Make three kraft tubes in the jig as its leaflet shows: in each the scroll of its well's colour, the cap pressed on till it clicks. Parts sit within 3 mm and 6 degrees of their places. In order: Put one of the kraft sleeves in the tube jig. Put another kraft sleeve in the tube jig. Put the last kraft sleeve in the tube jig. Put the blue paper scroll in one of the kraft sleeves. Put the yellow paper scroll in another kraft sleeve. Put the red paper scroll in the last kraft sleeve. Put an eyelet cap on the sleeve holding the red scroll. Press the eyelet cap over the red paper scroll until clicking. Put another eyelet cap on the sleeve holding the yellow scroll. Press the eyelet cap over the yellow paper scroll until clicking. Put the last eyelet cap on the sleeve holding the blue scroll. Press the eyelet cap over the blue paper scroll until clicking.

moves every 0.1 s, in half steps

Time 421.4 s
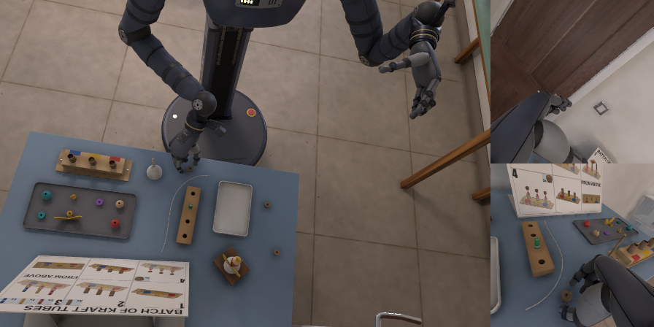C567 R504792363522593472421500438018t515524624i515571625m507543574r490540566l479539560e457743451 L614663366421513440440495579096t515512623i521394624m504394625r487393622l472396602e643731446

R502514496
hold
hold
hold
hold
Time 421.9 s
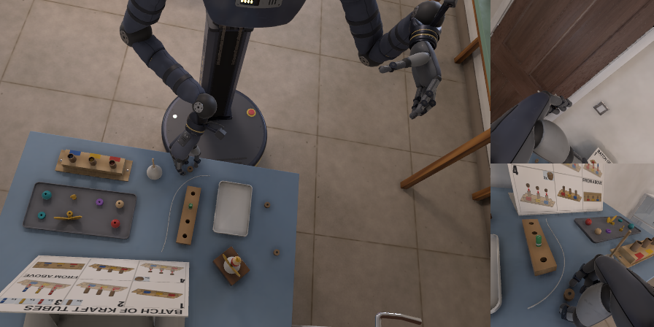C567 R504793362522593472421500438018t515524624i515571625m507543574r490540566l479539560e458744451 L614663366421512440440495579096t515512623i521394624m504394625r487393622l472396602e643731446

Rt500504500i500495500
Rt500505500
Ri500495500
Rt499504500i500494500
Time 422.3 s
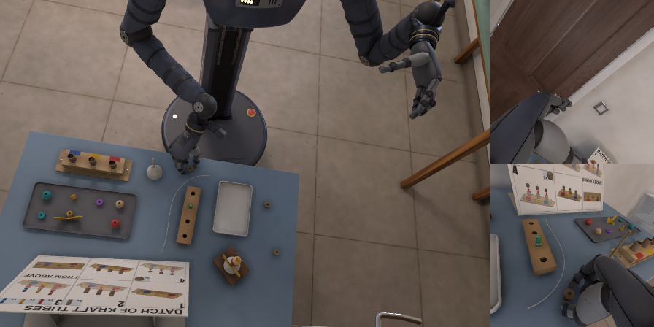C567 R504793362522593472421500438011t516528624i515566626m507543574r490540566l479539560e458744451 L614663366421512440440495579096t515512623i521394624m504394625r487393622l472396602e643731446

Rt499504500i500494500
Rt499504500i500494500
Rt500504500i501494500
Rt500502499i501496499
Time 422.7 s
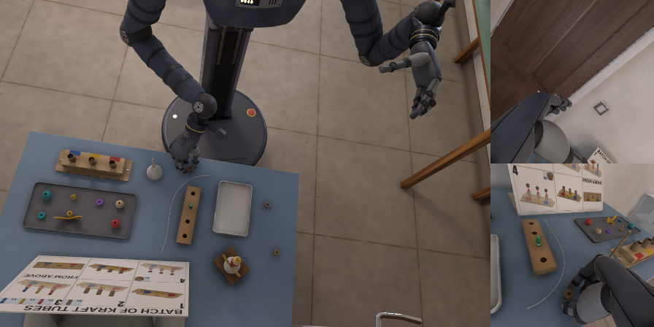C567 R504793362522593472421500438007t515530625i515561626m507543574r490540566l479539560e458744451 L614663366421512440440495579096t515512623i521394624m504394625r487393622l472396602e643731446

Rt500507498i501493497m500500499r500500499l500500499
Rt501511497i502489496m500500497r500500497l501500497
R500498500t501509498i501493498
R500484500t500506498i500497499m500500497r500500497
